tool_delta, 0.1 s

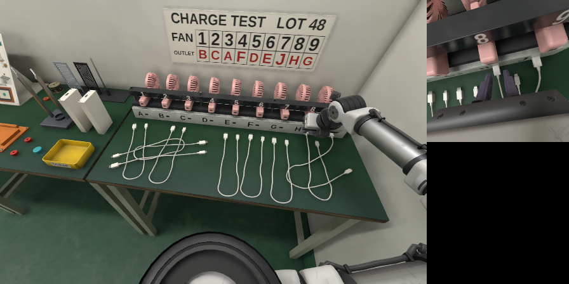R 362 507 500, 8 86 51, 99 0 -15, 25. Base. Camera 1343, 0 75 66, 100 0 0

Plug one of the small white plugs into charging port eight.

R480522474500499501496 B500500500
